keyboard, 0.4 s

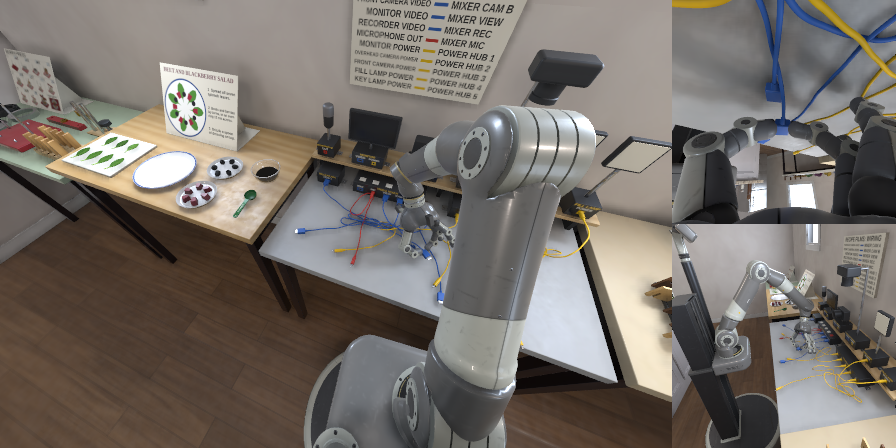R 292 663 405, 31 84 -44, 89 -9 45, 13, tips 0 -21 158, 30 94 176, 0 15 160, -30 93 177. Base. Head 16 52. Camera 701, 0 79 62, 100 0 0

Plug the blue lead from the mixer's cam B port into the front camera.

> r53 w3 i2 q1 j1 x13 ring 0 1 0
